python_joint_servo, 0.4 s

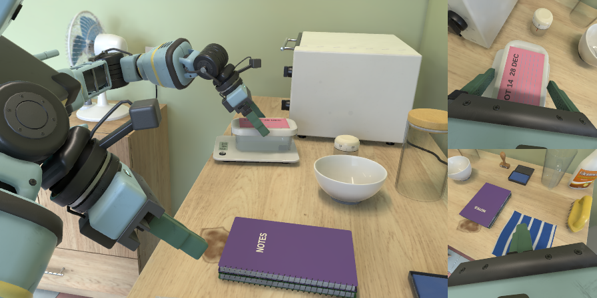R joints 102 36 -46 134 -123 100 41, 490 -114 171, 67 30 -67, 54 -83 16, 0. L joints 137 98 -97 113 -107 64 29, 489 561 86, 63 12 -77, 19 -98 0, 110. Torso joints 353. Camera 596 -479 440, -18 91 -38, 98 20 1
right.servo_j([1.787, 0.630, -0.799, 2.339, -2.142, 1.754, 0.711])
right.gripper.move(0.000)
left.servo_j([2.394, 1.713, -1.695, 1.973, -1.866, 1.109, 0.513])
left.gripper.move(0.110)
torso.move(0.353)

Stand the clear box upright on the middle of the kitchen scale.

left.servo_j([2.448, 1.724, -1.535, 1.998, -1.772, 1.310, 0.475])
